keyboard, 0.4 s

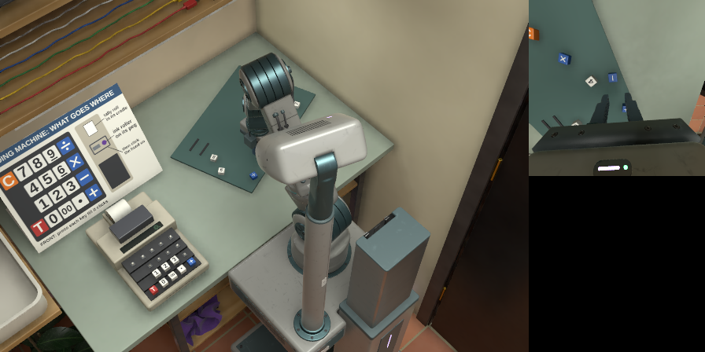R -59 1611 1185, 0 100 0, 69 0 -72, 28. Base. Camera 1674, -2 82 57, 100 3 0

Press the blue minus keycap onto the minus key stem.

> d14 f12 w21
